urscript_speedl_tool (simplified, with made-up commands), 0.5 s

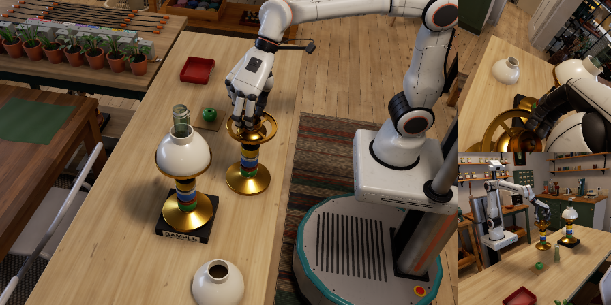R 85 786 927, 0 100 1, -56 1 -83, 41, tips 22 36 176, 34 98 178, 8 98 178, -15 61 80, -31 60 72. Base. Camera 1052, 1 71 71, 100 -2 0

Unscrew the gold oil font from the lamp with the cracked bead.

speedl(in_tool([-0.003, 0.004, -0.002, -0.01, -0.01, -1.56]), a=5)
rq_move(207)
set_thumb([-0.003, 0.001, 0.001])
set_index([0.000, 0.000, 0.000])
set_middle([0.000, 0.000, 0.000])
set_ring([0.000, 0.000, 0.000])
set_little([0.000, 0.000, 0.000])
set_base([0.000, 0.000, 0.000])
